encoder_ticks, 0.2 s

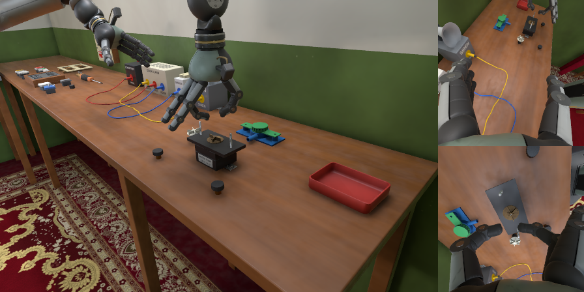R joints 120 21 -119 103 -67 23 -2, 517 -99 109, -1 0 -100, -99 14 1, 24, tips 0 -23 129, 23 101 130, 0 19 131, -23 103 129. L joints 20 81 -4 109 -69 37 147, 485 319 190, 24 -77 -59, -93 -37 9, 126, tips 0 76 145, 23 -74 147, 0 -74 147, -23 -74 147. Torso joints 613. Base. Camera 198 -604 335, 49 75 -44, 82 -56 -5
3411,2290,696,3220,1288,2314,2022,24,0,-23,129,23,101,130,0,19,131,-23,103,129,2271,2973,1999,3283,1268,2466,3726,126,0,76,145,23,-74,147,0,-74,147,-23,-74,147,613,0,0,2048

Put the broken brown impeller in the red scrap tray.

3402,2289,697,3218,1287,2306,2050,20,0,-21,127,23,102,130,0,13,128,-23,101,130,2271,2973,1999,3283,1268,2466,3726,126,0,76,145,23,-74,147,0,-74,147,-23,-74,147,613,0,0,2048
